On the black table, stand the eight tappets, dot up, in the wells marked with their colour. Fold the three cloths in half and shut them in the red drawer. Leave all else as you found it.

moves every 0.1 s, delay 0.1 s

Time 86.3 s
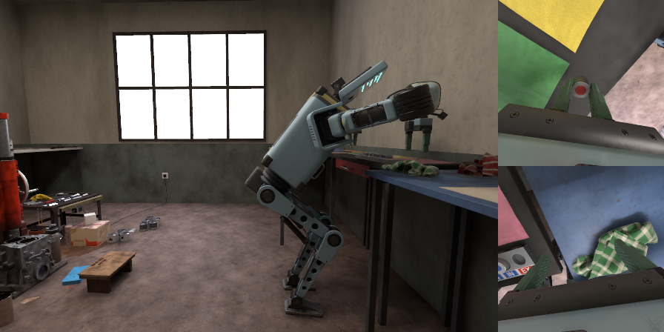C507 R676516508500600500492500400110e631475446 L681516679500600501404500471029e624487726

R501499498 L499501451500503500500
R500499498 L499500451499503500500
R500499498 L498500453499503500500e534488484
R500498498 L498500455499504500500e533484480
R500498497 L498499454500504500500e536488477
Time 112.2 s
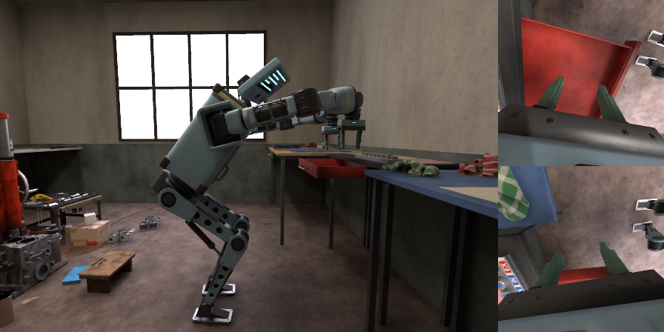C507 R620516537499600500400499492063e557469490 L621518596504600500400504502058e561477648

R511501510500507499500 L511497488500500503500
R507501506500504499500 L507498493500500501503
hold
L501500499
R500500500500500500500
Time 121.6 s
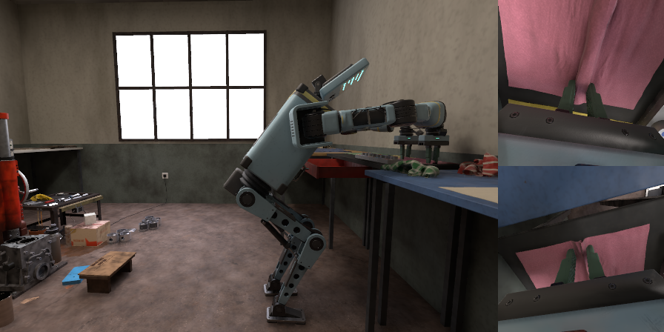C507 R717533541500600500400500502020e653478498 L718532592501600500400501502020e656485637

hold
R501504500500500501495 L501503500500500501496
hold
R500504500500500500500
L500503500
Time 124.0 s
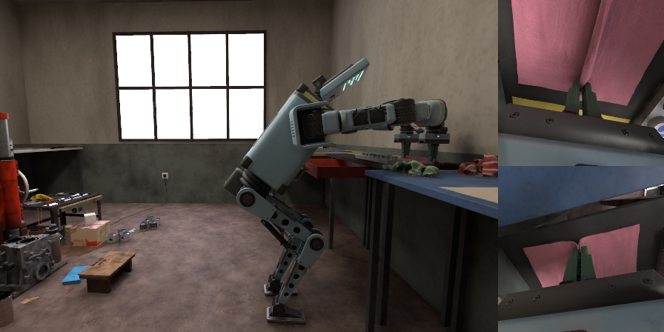C507 R718530541500600500400500502003e653477498 L719529592500600500400500502007e656483637

R499489499 L500489500e499491499
R498488499 L499488500e499491499
R497486500 L498486500e498493501
R497484500 L497484500e498492502
R496484500 L496484501e499490501
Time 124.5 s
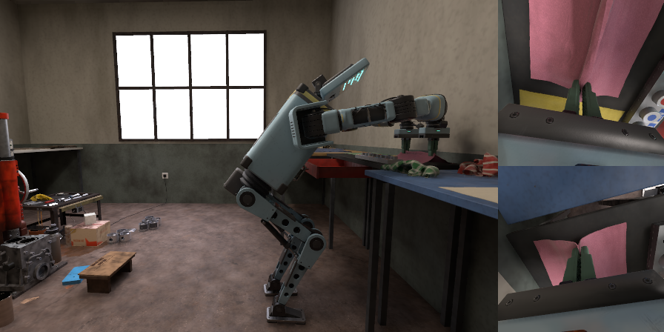C507 R717523541500600500400500502003e653474498 L718522592501600500400501502007e656479636

R496483500 L496483501
R496483500 L496483501
R496484500 L496484501
R496484500 L496483500
R495483499 L495483500
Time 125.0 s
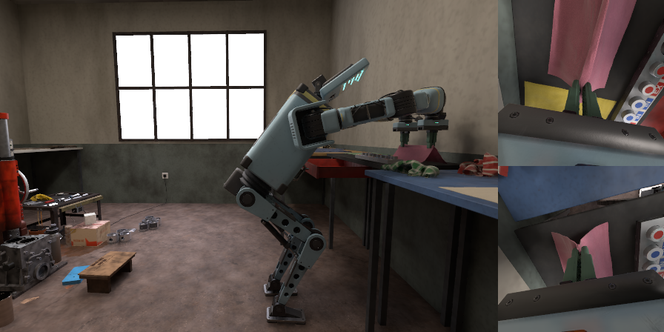C507 R715514541500600500400500502003e651469498 L716513593500600500400500502007e655474637

R495483500 L495484500
R494484500 L494484501
R493484500 L493484501
R493483500 L493484500
R491483500 L492483500
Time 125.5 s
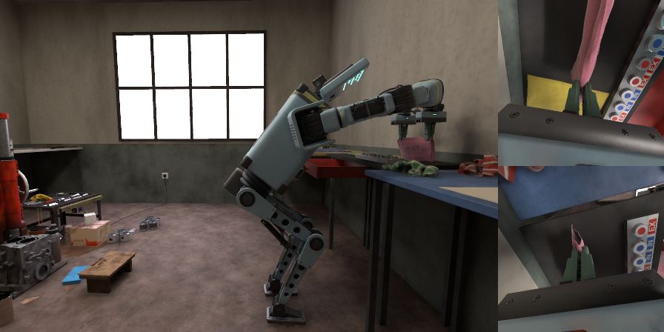C507 R712505541500600500400500502003e650464497 L713504593501600500400501502007e654470638

R490484500 L490483500
R490484500 L489483500
R490484500 L490484501
R490484500 L491484501e496490505
R491487500 L491487501e497489504
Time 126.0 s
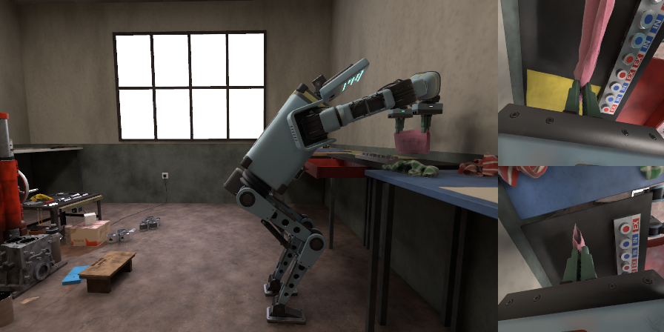C507 R707496541500600500400500502003e648460494 L708495593501600500400501502007e653466640

R493489499 L492489500e496490504
R495493500 L495493500e497491502
R497496500 L498496500e498494500
Le498495500
hold
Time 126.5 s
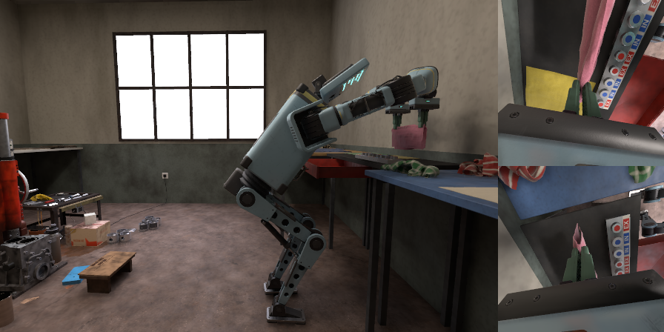C507 R703491541500600500400500502003e647457493 L704490593500600500400500502007e651461642

hold
hold
hold
B497503500
B491508500
B485514500
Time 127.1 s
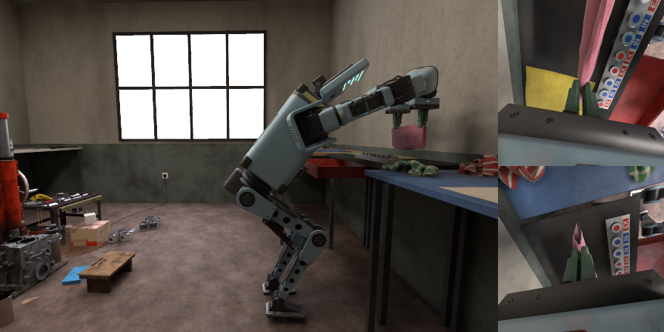C507 R703491542500600500400500502003e646457493 L704490593500600501400500502007e650460642

B479520500
B474525500
B471529500
B468532500
B465534500
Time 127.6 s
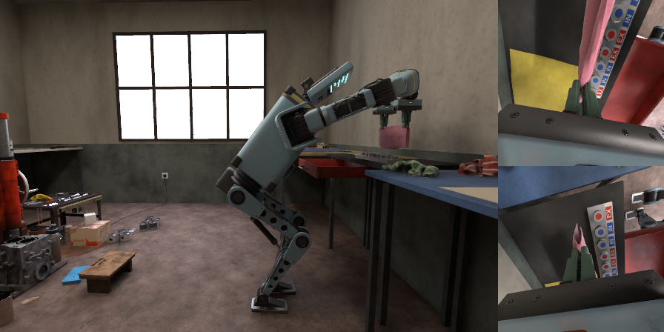C507 R690491555500600500400500502003e635457505 L691490606500600501400500502007e639460654

B463535501
B463535501
B464535500
B466533500
B469530500
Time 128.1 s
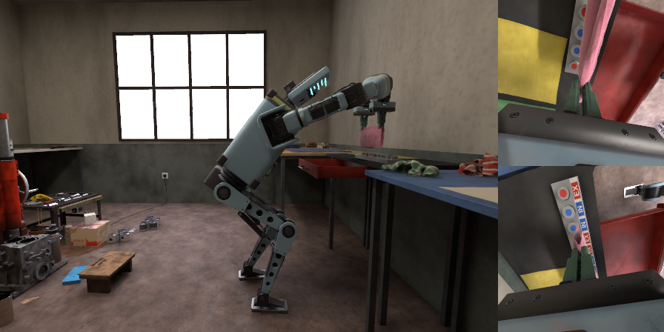C507 R670491574500600500400500502003e616457524 L671490626500600500400500502007e619460673

L500500500 B473526500
B477522500
B482518500
B488512500
B494506500
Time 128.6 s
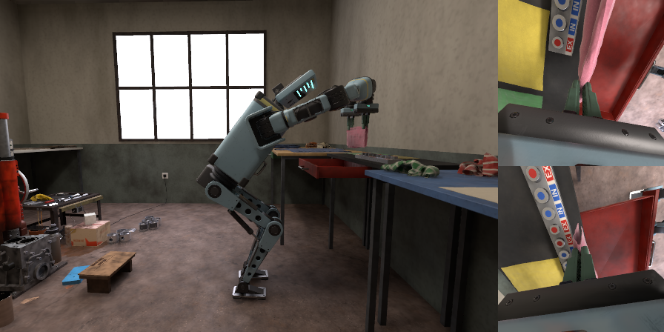C507 R657491587500600500400500502003e602457538 L658490639501600500400500502007e605460687

hold
hold
hold
hold
hold
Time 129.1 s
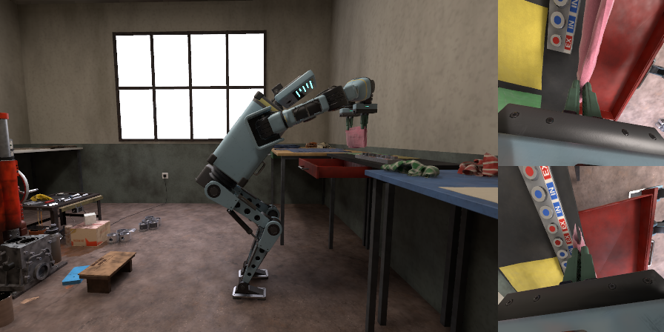C507 R657491588500600500400500502003e600457539 L658490639500600500400500502007e604460688

L500500500
hold
hold
hold
hold
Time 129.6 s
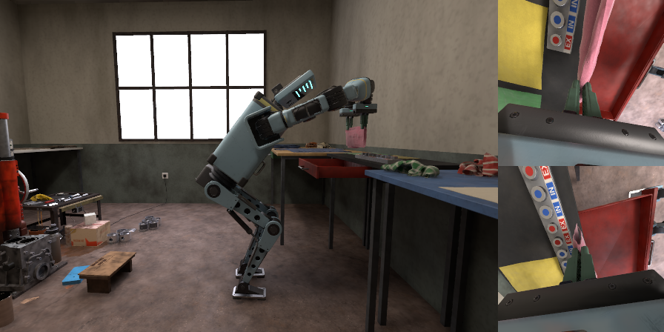C507 R657491588500600500400500502003e600457539 L658490639500600500400500502007e604460688

hold
hold
hold
hold
hold
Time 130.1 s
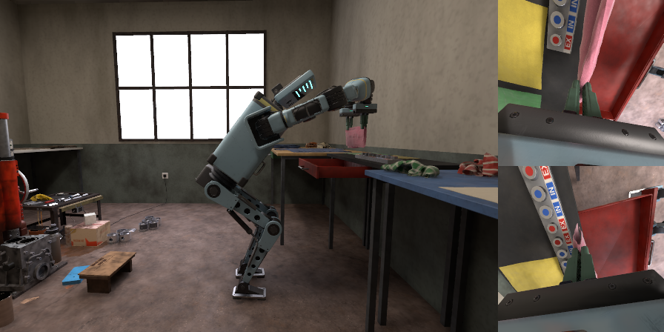C507 R657491588500600500400500502003e600457539 L658490639500600500400500502007e604460688

hold
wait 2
R499502500 L499502500
R498504499 L498504500
R497508499 L497508499
R496511498 L496512499
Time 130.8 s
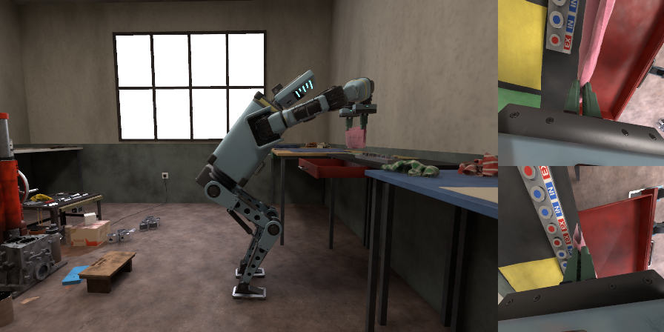C507 R656492588500600500400500502003e600457539 L657491639500600500400500502007e604461689

R495516497 L494516498
R494519497 L493519497
R494522497 L494522498
R495524498 L495525499499500501500
R497525499 L497525499
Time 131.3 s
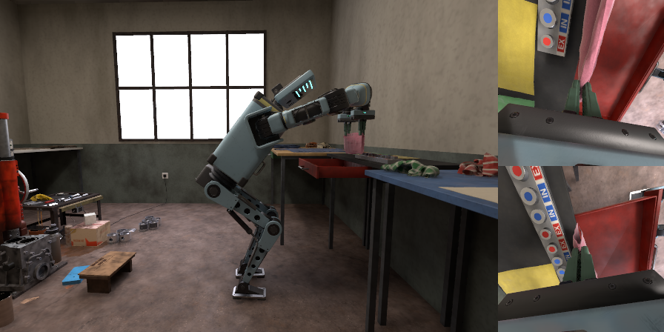C507 R653502587500600500400500502003e600463531 L654501638500600500400500502007e605467695

R499525500 L499525500500500500500e501510507
R500525499 L500525500
R500525499 L500525500
R500525500 L500525500
R500524500 L500525500
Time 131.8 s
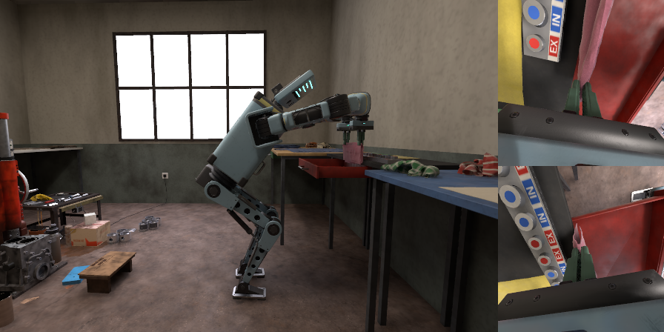C507 R652514586500600500400500502003e601468529 L653514638500600500400500502007e606473697

R497522500499500499500 L498522501
R495519500499500498500 L494518500500500499500
R492515500500500497500 L491514500500500497500
R489513500500500497500 L489513501500500496500e497502513
R487512500500500496500e496500489 L487512500500500496500
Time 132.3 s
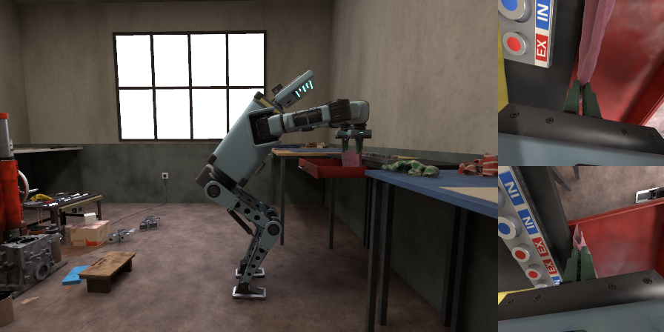C507 R650526587502600500400502502003e601473526 L651525638502600500400502502007e606479701

R487512500500500496500 L487511500500500496500
R488511499500500496500 L487511500500500496500
R488512500500500495500 L488512501500500495500
R488512500500500494500 L488512501500500495500
R488512500499500494500 L488512501500500495500
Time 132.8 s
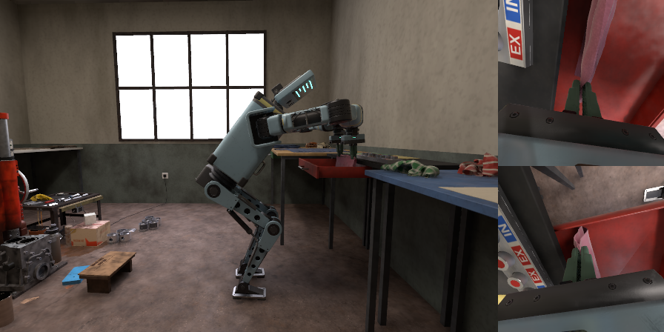C507 R643532587510599500401510502003e599474519 L644531638511599500401511502007e605480707

R488512500499500495500 L488512500500500495500
R488512500500500495500 L488511500500500495500
R488511500500500494500 L488511501500500495500
R488511500500500494500 L487512501500500495500
R489511500499500495500 L488511501500500495500
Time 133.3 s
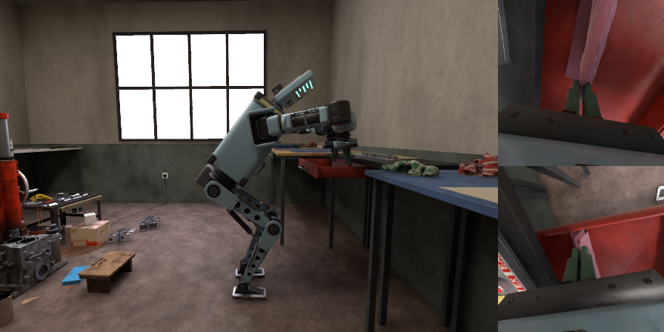C507 R636539587522598500402522502003e597477514 L637538638522598499402522502007e603483712

R490511500499501495500 L489510500500500494500
R490511500500501494500 L489510500500500494500
R490511500500500494500 L489511500500500495500
R490510500500500494500 L490510501500500495500e499501502
R490510500499500494500 L490510501500500494500
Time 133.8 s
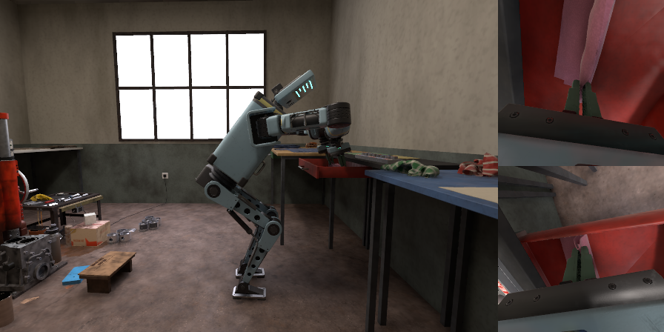C507 R631544587531595500405531502003e596479513 L632544638531595499405531502007e602486714

R489510500499500494500 L489510501500500494500
R490509500500500494500 L489510500500500495500
R491509500500500495500e500502499 L490510500500499495500
R491509499499500495500 L492508500500500496500
R494506500 L494506501500500497500
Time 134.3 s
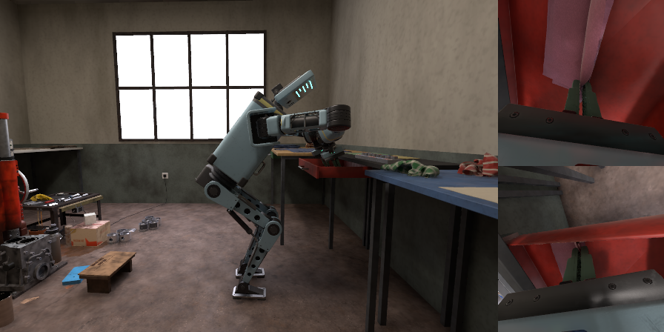C507 R625550587540592500408540502003e596481512 L626549638541591499409541502007e602488715

R496504500500500498500 L496504501500500498500
hold
hold
hold
hold
R500498500 L499498500
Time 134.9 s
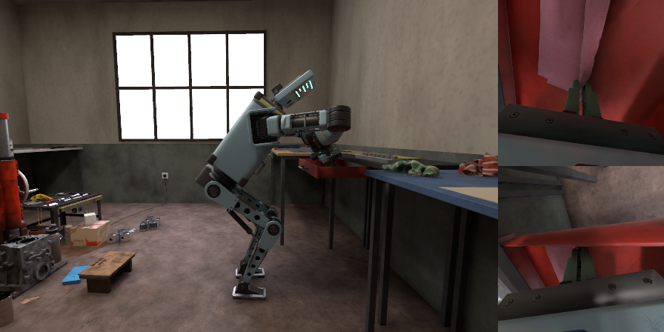C507 R623551587544590499410544502003e596482512 L624551638544590499410544502007e602489715

R499497500500500501500 L499496501500500502500
R498494501500500503500 L498493501500500503500
R497490501500500505500 L497491501500500504500
R495486502500500506500 L495487502501500506500
R494484502500500507500 L494484502501500508500
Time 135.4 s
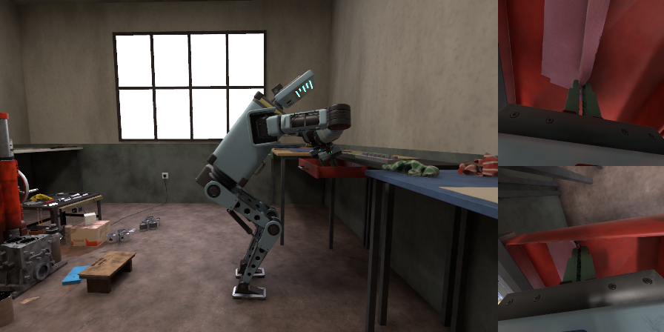C507 R622548587539592500408539502003e596481512 L623547639539592499408539502007e602488716

R493483502500500508500 L494482502500500508500
R493482502500500508500 L493482502500500508500
R492482501500500508500 L492482502500500508500
R491482500500500507500e498487500 L491482501500500507500
R491482500500500507500 L491482500500500506500e499487498
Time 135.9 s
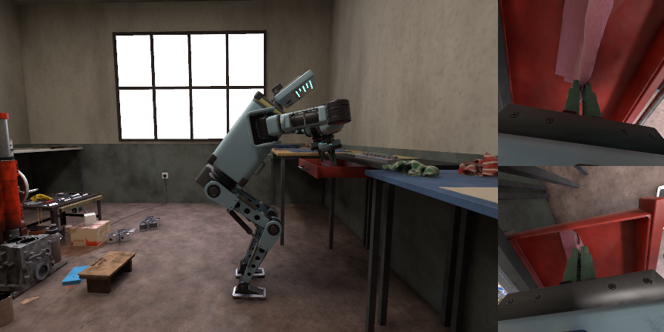C507 R618538588525597500403525502003e595476512 L619538640525597499403525502007e601483717

R490482500500500506500 L490482500501500506500
R490482499500500506500 L490482499501500507500
R489483499500500507500 L490483500500500507500
R489484500500500507500 L489484500500500506500
R488484501500500506500 L488484500500500506500
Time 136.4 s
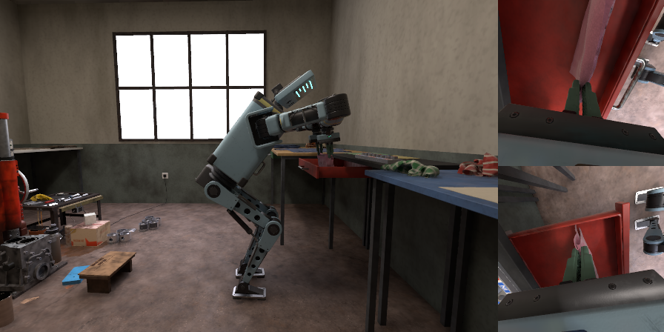C507 R613529588514599500401514502003e594470512 L614528639514599499401514502007e600477716

R485488500500500506500 L486488501500500506500
R483493500500500506500 L484492501500500505500
R483496501500500505500 L482496501501500504500
R483497501500500504500 L482498501501500504500
R484499501500500504500 L485499501500500504500
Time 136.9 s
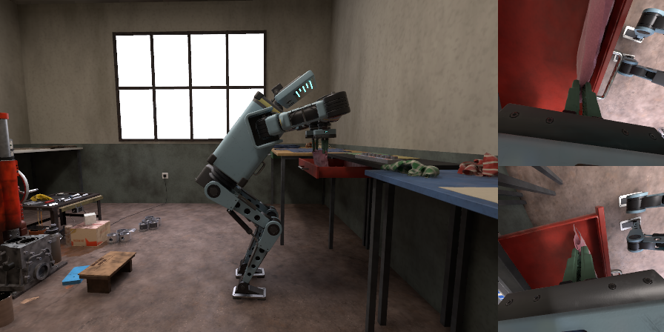C507 R604524588504600500400504502003e593468511 L605523640504600500400504502007e600475717

R488500501500500503500e499496500 L488499501500500503500
R492500501 L492500501500500502500
R495499500500500501500 L494500500
R497500500 L497500500500500501500
hold
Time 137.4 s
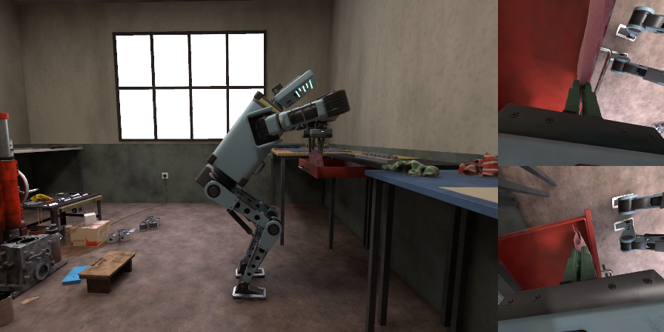C507 R599523589500600500400500502003e593467512 L600523640500600500400500502007e600475717

hold
hold
hold
hold
hold
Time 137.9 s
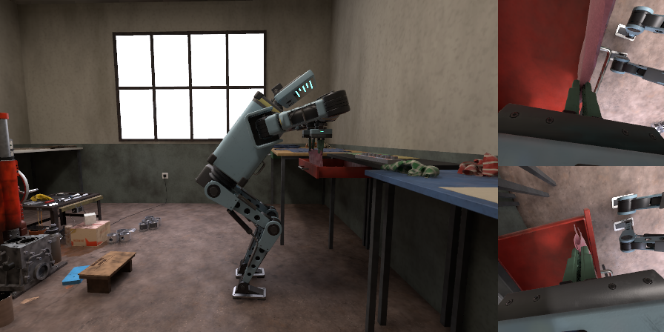C507 R599524589500600500400500502003e593467512 L600523640500600500400500502007e600475717

hold
hold
hold
hold
hold
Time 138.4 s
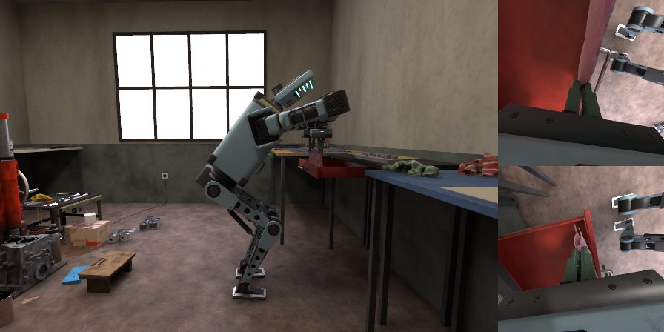C507 R599524589500600500400500502003e593467512 L600523640500600500400500502007e600475717

hold
hold
hold
hold
R502501500500500501500 L502501500
R503503500 L503503500500500501500
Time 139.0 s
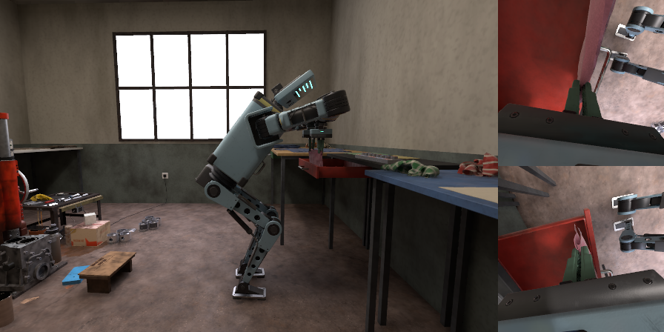C507 R599524589500600500400500502003e593467512 L600523640500600500400500502007e600475717

R505505500500500502500 L506506500
R508507499500500502500 L508507500500500502500
R510509499500500503500 L510508500500500503500
R511509500500500503500 L511509500500500503500
R512509500500500503500 L512509500500500503500e501503499
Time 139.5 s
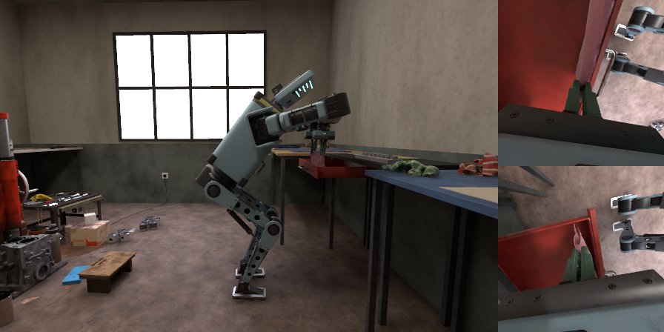C507 R602527588497600500400497502003e594470512 L604526640497600500400497502007e600477717

R512509499500500503500 L512509500500500503500
R512509499500500504500 L512509500500500503500
R512510500500500504500 L511510500500500504500
R512511500500500504500 L512511500500500504500
R512511500500500503500 L512512500500500503500
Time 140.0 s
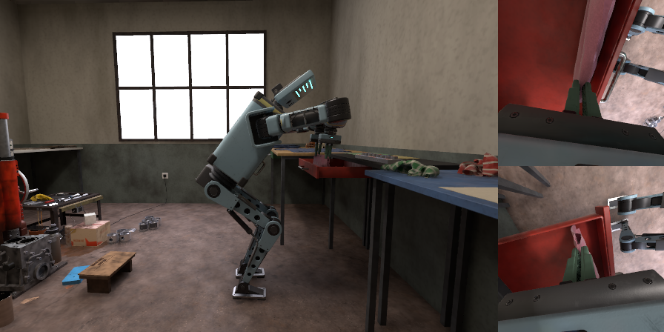C507 R609532588490600500401490502003e596474513 L610531640490600500400490502007e601481716

R511512499500500503500 L512512500500500503500
R511512499500500503500 L511512500500500503500
R512512500500500504500 L512512500501500503500
R512512500500500504500 L512512500501500503500
R511512499501500503500 L511512500500500504500
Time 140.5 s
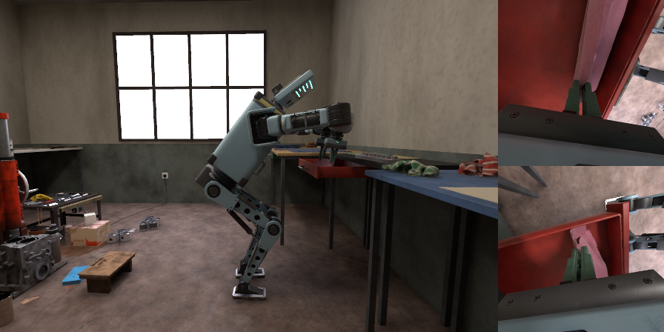C507 R615538588484599500401484502003e598479516 L616537640484599500401484502007e603485713

R510511499501500503500 L511511500500500503500
R510510500500500504500 L510510500500500503500
R510511500500500504500 L510511500500500503500
R510511499500500503500e503503506 L510511500500500503500
R510511499500501503500 L510511499500500503500
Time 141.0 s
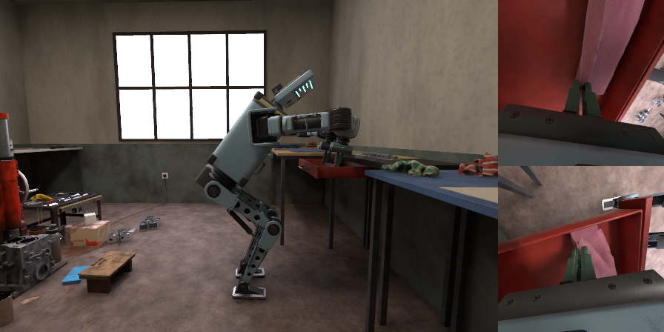C507 R621544588477597501403477501003e600483519 L622544640477597500403477502007e604489710

R510511500500500504500 L510511500500500504500
R509511500500500504500 L510511500500500504500
R509510499500500503500 L509510500500500503500
R508509499500500503500 L507509500500500502500
R505506500 L505506500
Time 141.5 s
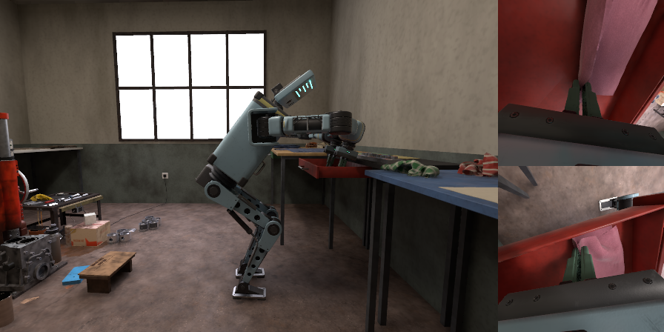C507 R627551588470596501404470502003e602487523 L628550640470596500405470502007e605494706

R503503500 L504504500500500501500
hold
hold
hold
R502500500500500499512 L502500500500500499508
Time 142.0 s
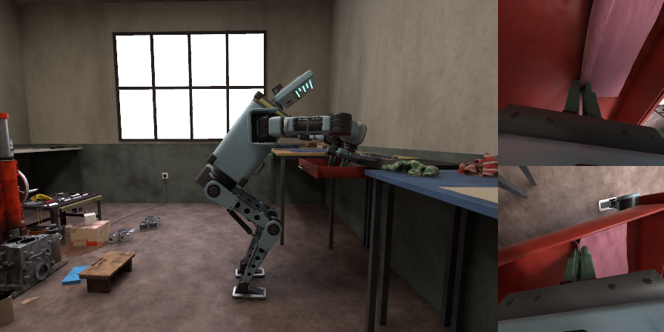C507 R628552588470595501405470502003e602488524 L629551639469595500405469502007e606495705

R504500499500500497526 L503500500500500497522
R505500499499500494500 L505499500500500494500e500493503
R506499500499500492514 L507499500500500491506
R507498500500500491500 L508498500500500490500
R508497500500500491500 L508496500500500491500
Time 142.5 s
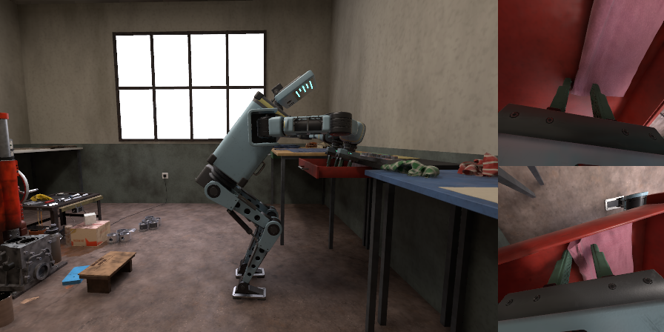C507 R630552588477597500403477502034e602487523 L631551640477597500403477502035e605493706

R508496500500500493500 L508495500500500493500
R508494500500500494500 L508494499500500494500
R507492500500500495500 L507493500500500495500
R505491500500500495500 L505491500500500495500
R503488500500500495500 L503488500500500495500
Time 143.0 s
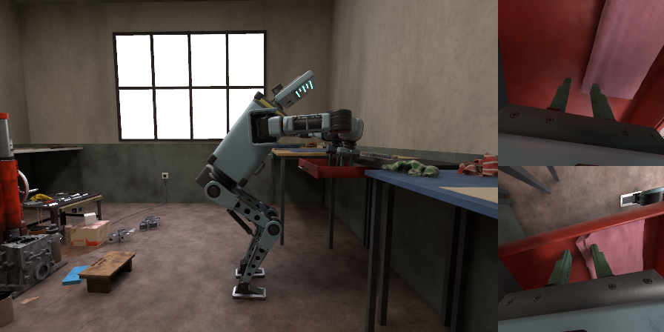C507 R634549588490600500400490502034e601484521 L635548639490600500401490502035e605490707

R502485500500500495500 L501485500500500496500
R501485500500500496500 L501485500500500496500
R500488500500500497500 L501488500500500496500
R501491500500500497500 L501491500
R501494500 L500494500500500499500
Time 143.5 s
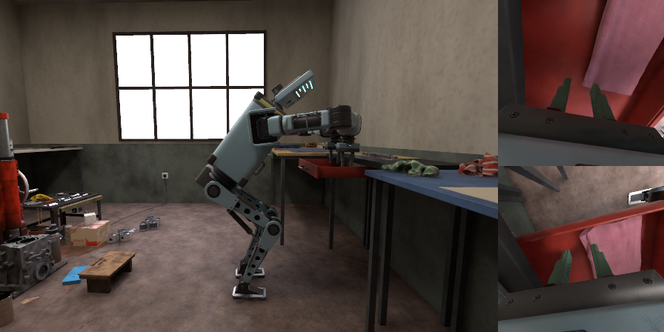C507 R635542588498600500400498502034e600480520 L636541639499600500400499502035e604486709

hold
hold
hold
R500496500 L500496500
R500491500 L501491500
R500482500e499487501 L501482500e499487499
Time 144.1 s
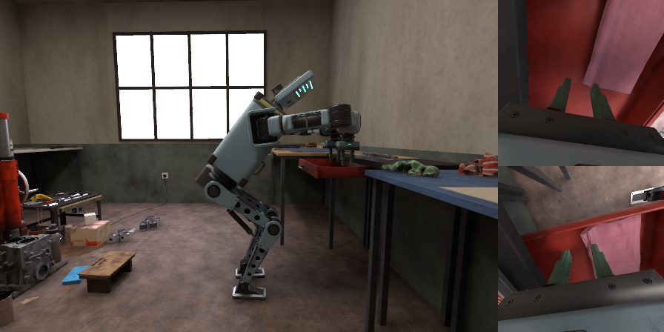C507 R636540588500600500400500502034e600479519 L637539639500600500400500502035e604485709

R501474500 L501474500
R502465500 L502465500
R505460500500500500505 L506461500500500500505
R517462501 L517463501
R529471502500500500512 L529471501500500500508
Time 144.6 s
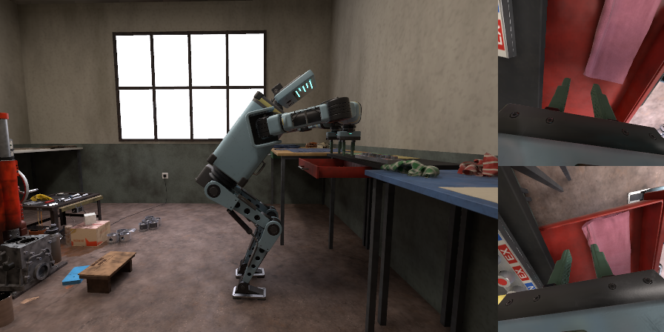C507 R637525588500600500400500502034e599471520 L638524639500600500400500502040e604477708

R539484502 L539484501e504492480
R544494501500500500508 L544494501500500500507e505495475
R545498501 L545498502e505498472
R543499501500500500504 L544499502500500499504e505500468
R537500502 L539500502e505500465
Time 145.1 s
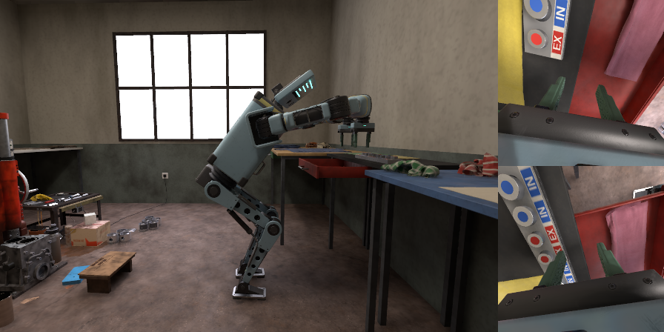C507 R657516589500600500400500502054e603469534 L658515640499600500400499502055e606473695

R531499501 L532500501
R521501501 L521501501
R512502500 L512502501
R506500500 L506501500
hold
